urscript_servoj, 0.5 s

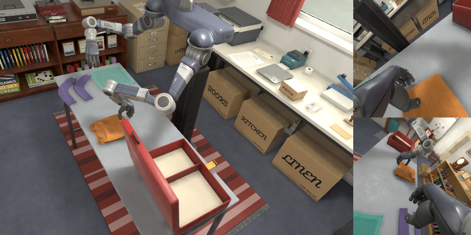R joints 79 54 -69 93 88 -93 -64, 414 -316 229, 0 0 -100, 32 95 0, 34, tips 15 23 124, 21 71 125, 4 72 125, -12 72 122, -27 74 110. L joints 15 54 -82 69 75 -98 -123, 403 54 83, 18 1 -98, 98 6 18, 44, tips 15 -17 124, 21 -76 126, 4 -77 126, -12 -77 122, -27 -79 110. Torso joints 646. Base. Camera 880 1024 1120, -49 -54 -68, -81 57 13
servoj([1.3739, 0.9470, -1.2054, 1.6189, 1.5307, -1.6311, -1.1135]) # right
rq_move(166) # right
set_thumb([0.015, 0.023, 0.124]) # right
set_index([0.021, 0.071, 0.125]) # right
set_middle([0.004, 0.072, 0.125]) # right
set_ring([-0.012, 0.072, 0.122]) # right
set_little([-0.027, 0.074, 0.110]) # right
servoj([0.2685, 0.9340, -1.4312, 1.1966, 1.3114, -1.7122, -2.1541]) # left
rq_move(138) # left
set_thumb([0.015, -0.017, 0.124]) # left
set_index([0.021, -0.076, 0.126]) # left
set_middle([0.004, -0.077, 0.126]) # left
set_ring([-0.012, -0.077, 0.122]) # left
set_little([-0.027, -0.079, 0.110]) # left
set_torso([0.646])
set_base([0.000, 0.000, 0.0000])

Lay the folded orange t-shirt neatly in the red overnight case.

servoj([1.3902, 0.9489, -1.2118, 1.6209, 1.5397, -1.6389, -1.1294]) # right
rq_move(165) # right
set_index([0.021, 0.070, 0.125]) # right
set_middle([0.004, 0.071, 0.125]) # right
set_little([-0.027, 0.073, 0.110]) # right
servoj([0.2583, 0.9147, -1.4589, 1.1847, 1.2852, -1.6928, -2.2118]) # left
rq_move(137) # left
set_thumb([0.015, -0.017, 0.125]) # left
set_base([0.000, 0.000, -0.0001])
